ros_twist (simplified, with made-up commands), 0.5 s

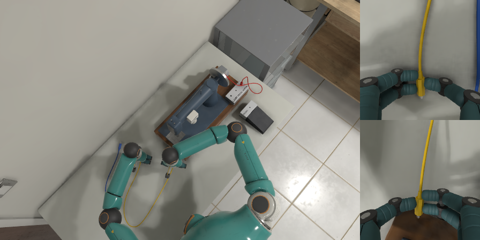R 437 -52 849, 0 1 -100, 75 67 0, 6, tips 0 -13 129, 12 10 130, -12 10 131. L 567 71 798, 0 -1 -100, 75 66 0, 7, tips 0 14 128, 12 -10 130, -12 -10 130. Base. Camera 182 -14 2295, 28 -13 -95, -56 -83 -6

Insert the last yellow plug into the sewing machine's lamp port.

right_twist: {linear: {x: 0.002, y: -0.016, z: 0.036}, angular: {x: 0.30, y: -0.14, z: 0.08}}
right_gripper: {position: 0.000}
right_thumb: {thumb_x: 0.000, thumb_y: 0.000, thumb_z: 0.000}
right_index: {index_x: 0.000, index_y: 0.000, index_z: 0.000}
right_middle: {middle_x: 0.000, middle_y: 0.000, middle_z: 0.000}
left_twist: {linear: {x: -0.002, y: -0.013, z: 0.057}, angular: {x: -0.05, y: -0.02, z: 0.11}}
left_gripper: {position: 0.000}
left_thumb: {thumb_x: 0.000, thumb_y: -0.002, thumb_z: -0.001}
left_index: {index_x: 0.000, index_y: 0.004, index_z: -0.001}
left_middle: {middle_x: 0.000, middle_y: 0.003, middle_z: -0.001}
cmd_vel: {linear: {x: 0.000, y: 0.000}, angular: {z: 0.000}}
